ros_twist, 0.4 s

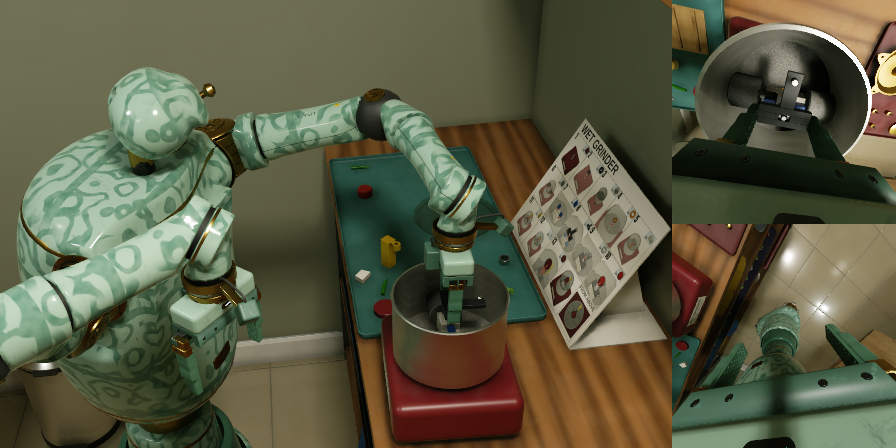R 312 -229 328, 1 0 -100, -29 -96 0, 110. L 548 101 216, -2 -2 -100, 38 -93 1, 67. Base. Camera 767 -914 1091, -31 76 -57, 94 34 -6

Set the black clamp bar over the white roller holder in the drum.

right_twist: {linear: {x: 0.000, y: 0.000, z: 0.000}, angular: {x: 0.00, y: 0.00, z: 0.00}}
right_gripper: {position: 0.110}
left_twist: {linear: {x: -0.001, y: 0.001, z: -0.023}, angular: {x: 0.00, y: 0.00, z: 0.00}}
left_gripper: {position: 0.058}
cmd_vel: {linear: {x: 0.000, y: 0.000}, angular: {z: 0.000}}
